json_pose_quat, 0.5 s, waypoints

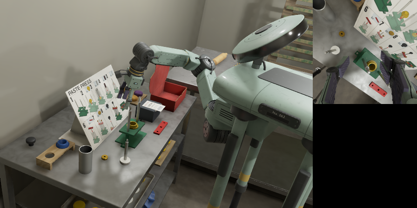R 630 153 1028, 22 11 -97, 86 -50 13, 68. Base. Camera -199 1006 1654, 54 -71 -46, -74 -65 13
{"arm": {"position": [0.630, 0.153, 1.028], "rotation": [0.006, 0.857, 0.500, 0.125], "gripper": 0.068}, "base": [0.000, 0.000, 0.000]}

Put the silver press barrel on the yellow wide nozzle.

{"arm": {"position": [0.600, 0.334, 0.954], "rotation": [-0.054, 0.954, 0.231, 0.185], "gripper": 0.080}}
